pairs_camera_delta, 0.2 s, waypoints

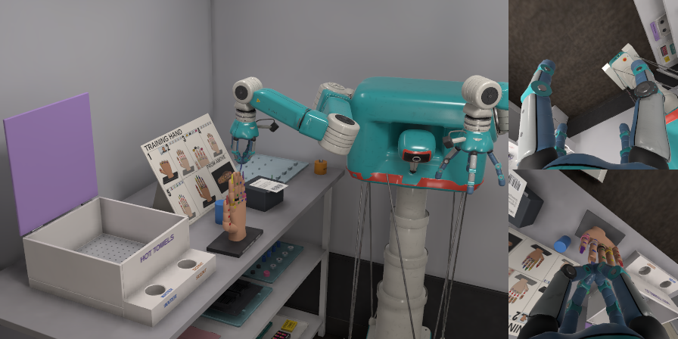R -37 -30 1901, -8 92 39, -62 26 -74, 1, tips 0 -6 122, 6 0 123, 0 8 122, -3 0 121. L 522 21 1543, 0 93 36, -96 -11 27, 126, tips 0 73 123, 73 0 123, 0 -73 123, -73 0 123. Base. Camera 921, 0 -93 -36

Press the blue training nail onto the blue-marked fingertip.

R: position x=+1 y=+4 z=+2 rotation rx=+0.1 ry=-0.6 rz=+0.3 grip=-1 thumb thumb_x=+0 thumb_y=+20 thumb_z=-15 index index_x=-30 index_y=+0 index_z=-24 middle middle_x=+0 middle_y=-30 middle_z=-24 ring ring_x=+25 ring_y=+0 ring_z=-22 | L: position x=+0 y=+0 z=+0
